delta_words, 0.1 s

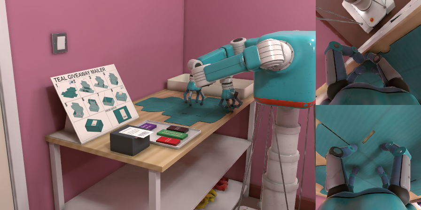R 207 520 1912, -1 100 -1, -52 -1 -86, 70, tips 0 -41 123, 45 0 123, 0 42 123, -47 0 123. L 393 526 1755, 21 98 -4, -50 7 -87, 1, tips 0 -5 120, 20 0 91, 0 -19 91, -20 0 91. Base. Camera 535, 0 27 96, 100 0 0

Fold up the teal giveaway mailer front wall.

R right 2 down 15 tipaway 0 close 3t500500500i496500501m500497500r508500501 L left 5 down 7 away 1 tipnear 1 open 23t500524511i500500501m500500500r500500501 B500500500
